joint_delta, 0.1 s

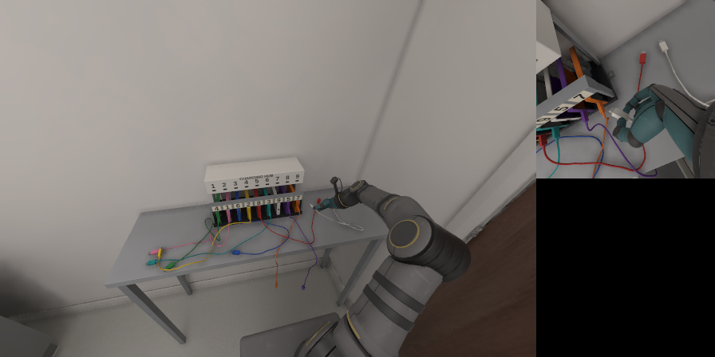R joints 69 40 44 90 13 52 30, 511 -157 950, 13 87 -48, 55 -47 -69, 3, tips 15 27 90, 16 48 91, 6 37 53. Torso joints 517. Base. Camera 25 140 1505, 79 -17 -59, -21 -98 0

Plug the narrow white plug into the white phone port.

R478502487486544573617497t501508497i501493497m500500500 B500500500
